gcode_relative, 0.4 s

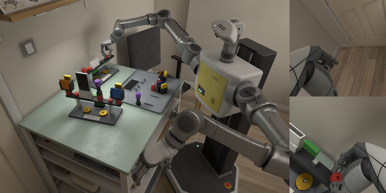R 499 -766 139, 0 0 -100, 73 -68 0, 17, tips 16 35 133, 27 67 135, 6 69 134, -10 43 66. L 603 338 233, 0 0 -100, -100 0 0, 104, tips 9 10 133, 25 -112 135, 6 -113 135, -11 -113 131. Base. Camera 784 713 872, -30 -74 -61, -93 38 0

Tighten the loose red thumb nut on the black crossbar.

T1 G91 G1 X0.0 Y-1.1 Z0.1 A-0.1 B0.2 C-43.7 S4.2
T1 M100 (thumb) -3.9 -24.7 14.5
T1 M100 (index) 2.0 13.0 6.1
T1 M100 (middle) 0.2 12.0 6.3
T1 M100 (ring) 0.0 0.2 -2.3
